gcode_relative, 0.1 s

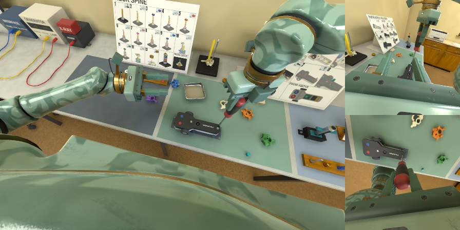R 368 -115 1020, -4 -2 -100, 43 -90 0, 28. L 394 114 1013, 27 -96 -7, -96 -27 -2, 50. Base. Camera 124 16 1361, 43 11 -89, 25 -97 0

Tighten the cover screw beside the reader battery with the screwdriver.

T1 G91 G1 X-0.4 Y0.5 Z-0.1 A0.0 B0.1 C2.5 S0.1
